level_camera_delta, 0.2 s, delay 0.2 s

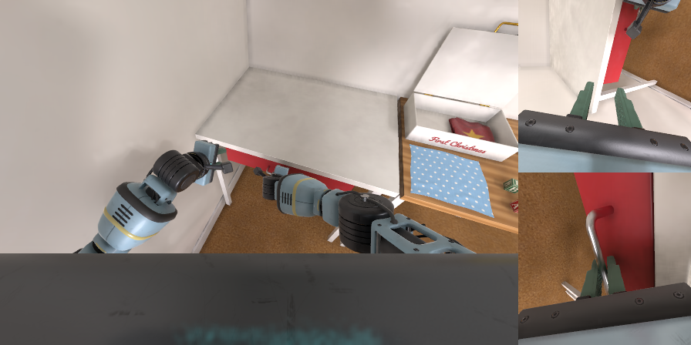R 100 708 478, 26 69 68, 25 -72 64, 10. L -121 487 400, 28 64 71, -24 77 -60, 34. Base. Head 0 55. Camera 737, 0 82 58, 100 0 0

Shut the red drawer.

R503493499502502499497 L500501501500500500500 B500500500 E500499
